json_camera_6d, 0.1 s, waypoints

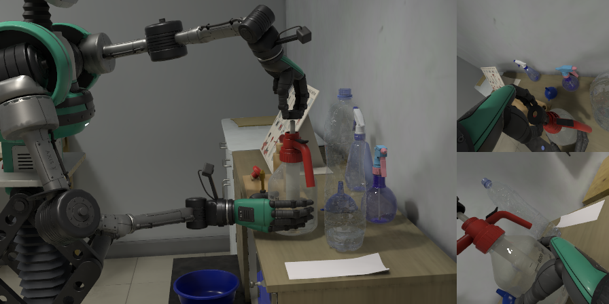R 146 110 1358, 84 -15 52, 54 13 -83, 96, tips 16 -15 121, 21 108 122, 4 108 123, -13 106 122, -28 104 102. L 142 -91 1318, 5 98 20, -61 19 -77, 35, tips 15 -21 124, 24 -72 125, 7 -71 125, -10 -43 56, -22 -41 51. Base. Camera 1331, -5 -98 -21
{"right": {"position": [0.146, 0.110, 1.358], "rotation": [-0.053, -0.980, -0.194, 0.541, 0.135, -0.830], "gripper": 0.096, "thumb": [0.016, -0.015, 0.121], "index": [0.021, 0.108, 0.122], "middle": [0.004, 0.108, 0.123], "ring": [-0.013, 0.106, 0.122], "little": [-0.028, 0.104, 0.102]}, "left": {"position": [0.142, -0.091, 1.318], "rotation": [0.793, 0.087, -0.603, -0.608, 0.188, -0.772], "gripper": 0.035, "thumb": [0.015, -0.021, 0.124], "index": [0.024, -0.072, 0.125], "middle": [0.007, -0.071, 0.125], "ring": [-0.010, -0.043, 0.056], "little": [-0.022, -0.041, 0.051]}, "base": [0.000, 0.000, 0.000]}

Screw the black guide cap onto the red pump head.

{"right": {"position": [0.146, 0.110, 1.358], "rotation": [-0.050, -0.979, -0.198, 0.549, 0.138, -0.824], "gripper": 0.093, "thumb": [0.014, -0.006, 0.123], "index": [0.021, 0.101, 0.124], "middle": [0.004, 0.106, 0.123], "ring": [-0.014, 0.100, 0.124], "little": [-0.028, 0.103, 0.103]}, "left": {"position": [0.141, -0.075, 1.319], "rotation": [0.792, 0.085, -0.605, -0.609, 0.184, -0.771], "gripper": 0.020, "thumb": [0.016, -0.032, 0.122], "index": [0.023, -0.066, 0.124], "middle": [0.006, -0.067, 0.124], "ring": [-0.010, -0.043, 0.056], "little": [-0.022, -0.041, 0.051]}, "base": [0.000, 0.000, 0.000]}
